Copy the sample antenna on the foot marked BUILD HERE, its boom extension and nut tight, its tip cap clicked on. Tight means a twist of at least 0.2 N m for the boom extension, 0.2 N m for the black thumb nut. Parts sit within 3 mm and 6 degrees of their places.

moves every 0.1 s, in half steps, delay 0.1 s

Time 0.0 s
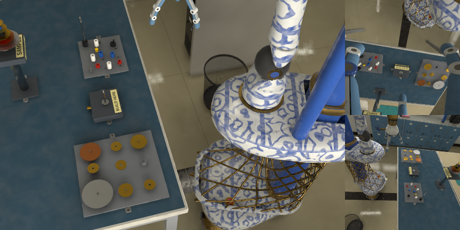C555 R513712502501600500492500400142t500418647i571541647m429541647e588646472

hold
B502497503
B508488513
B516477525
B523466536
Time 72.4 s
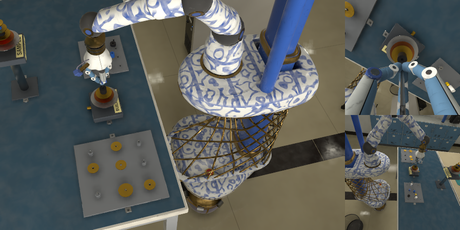C555 R450764476500600500471500596000t500492647i507503646m493506646e523666464

R503498499501610498500
R503500503501610498500t501510495i483498491m513500494
R506500502500610500500i485497492e504532460
R508500501498608499500t500508496i488497494m511500495
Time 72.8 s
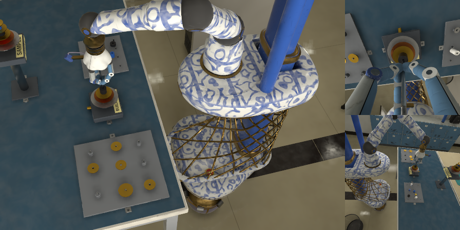C555 R450764476500600500543500591000t500494646i507503646m491496644e524672456

R508500501499586497500t500503498i494500498m505499498
R507500503499556497500t500499500i499502500m499498500
R506500501501528498500t500499500i500503500m499499500
Rt500499499i500503499m499500499
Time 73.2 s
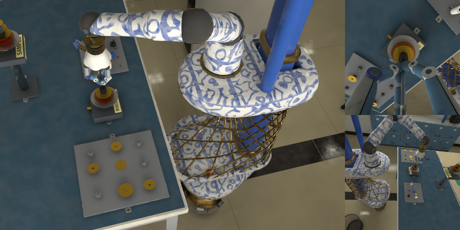C555 R450764477500600500593500538002t500492647i509501647m490497645e524677450

R502502501500502500500t500499499i500503499m499501499
R502502501t500496499i502503499m498503499
Rt500495500i504504500m498505501
Rt500495500m499508501
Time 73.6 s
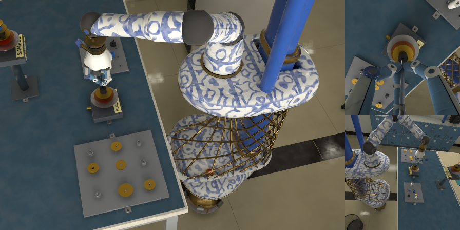C555 R451764477500600500594500533007t500490646i510505646m488497645e524678450

R500500500500474500500i502502501m500507502
R499500502500430500500t500499500m500505501e499484517
R501500503501400498500m500503501
R500498500502390501500
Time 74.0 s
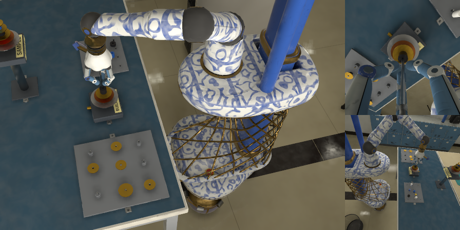C555 R451764476500600500583500555015t500484646i514508647m487506646e524676452

R500498500502390501500
R500498500500390500500
R500500500500390500500
R499500502502390501500e497478533
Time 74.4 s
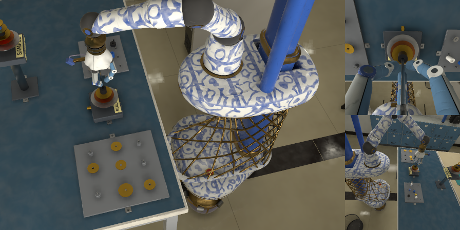C555 R451764476500600500515500599015t500484646i514508647m487507646e524669460

R500498500502388501500
R500498500500390500500
R501500503500390500500
R499500502500390500500e494486530
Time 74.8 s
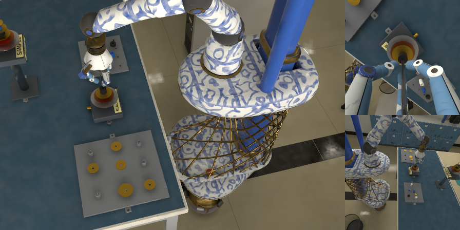C555 R451764476500600500436500577015t500484646i514508647m487507646e523664468

R500500500500390500500
R501500498500390500500
R502498501502390501500
R500498500502390501500
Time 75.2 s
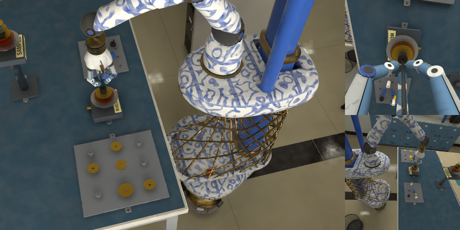C555 R451764476500600500400500505015t500484646i514508647m487507646e522661475

R500500500501390498500
R499500502500390500500e493496521
R499500502500388500500
R501500498502390501500
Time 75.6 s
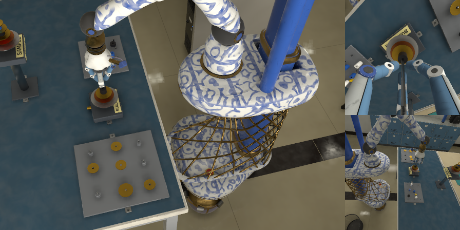C555 R451764476500600500422500437015t500484646i514508647m487507646e520659481

R500500500502390501500
R502500501500390500500
R500500500500390500500
R499498502500390500500
